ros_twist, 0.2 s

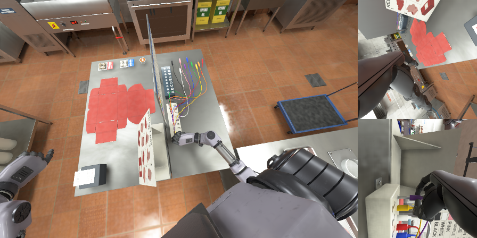R 377 -111 85, 87 25 -42, -11 93 34, 1, tips 14 34 108, 22 56 109, 5 45 63, -12 43 56, -28 40 50. L 545 431 353, 76 41 -49, -28 90 33, 71, tips 15 12 123, 26 -104 124, 5 -44 74, -11 -40 66, -27 -37 59. Base. Head -34 69. Camera 206 -32 843, 30 -20 -93, -57 -82 0

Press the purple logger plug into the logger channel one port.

right_twist: {linear: {x: 0.000, y: 0.000, z: -0.015}, angular: {x: 0.00, y: 0.00, z: 0.00}}
right_gripper: {position: 0.000}
right_thumb: {thumb_x: 0.000, thumb_y: 0.000, thumb_z: 0.000}
right_index: {index_x: 0.000, index_y: 0.000, index_z: 0.000}
right_middle: {middle_x: 0.000, middle_y: 0.000, middle_z: 0.000}
right_ring: {ring_x: 0.000, ring_y: 0.000, ring_z: 0.000}
right_little: {little_x: 0.000, little_y: 0.000, little_z: 0.000}
left_twist: {linear: {x: 0.000, y: 0.000, z: 0.000}, angular: {x: 0.00, y: 0.00, z: 0.00}}
left_gripper: {position: 0.072}
left_thumb: {thumb_x: 0.000, thumb_y: 0.000, thumb_z: 0.000}
left_index: {index_x: 0.000, index_y: 0.000, index_z: 0.000}
left_middle: {middle_x: 0.000, middle_y: 0.000, middle_z: 0.000}
left_ring: {ring_x: 0.000, ring_y: 0.000, ring_z: 0.000}
left_little: {little_x: 0.000, little_y: 0.000, little_z: 0.000}
cmd_vel: {linear: {x: 0.000, y: 0.000}, angular: {z: 0.00}}
head: {pan: 0.00, tilt: 0.00}
